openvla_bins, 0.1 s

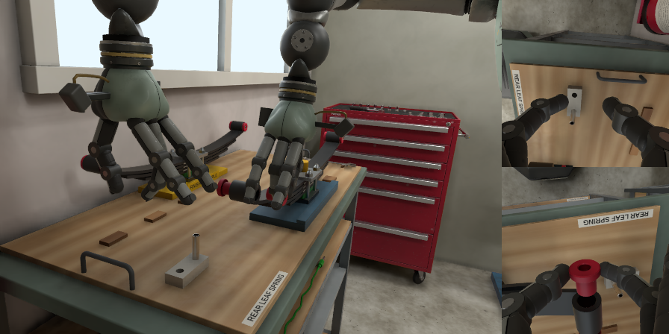R 52 40 601, -14 98 13, -42 6 -90, 26, tips 0 -23 145, 23 86 142, 0 20 146, -23 79 145. L -154 23 475, -5 97 26, -91 -15 39, 34, tips 0 27 145, 23 -101 131, 0 -25 147, -23 -103 129. Base. Camera 343, 5 -96 -26

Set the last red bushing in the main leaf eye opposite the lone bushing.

125 129 129 128 128 128 23 128 128 128 128 128 128 128 128 128 128 128 128 128 128 128 128 128 128 68 128 128 128 128 128 128 128 128 128 128 128 128 128 128 128
